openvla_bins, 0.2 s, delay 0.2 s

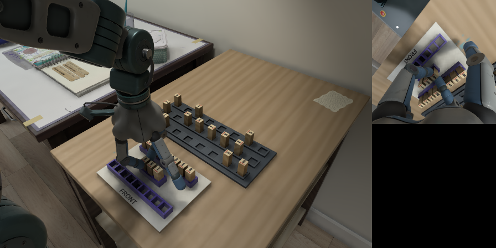R -91 77 598, 2 76 65, 68 -49 55, 11, tips 0 -15 156, 98 0 155, 0 15 156, -109 0 150. Base. Camera 499, -3 -76 -65

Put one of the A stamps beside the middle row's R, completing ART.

128 128 128 128 128 128 16 128 122 130 128 128 128 128 137 132 128 128 128 128 128 128
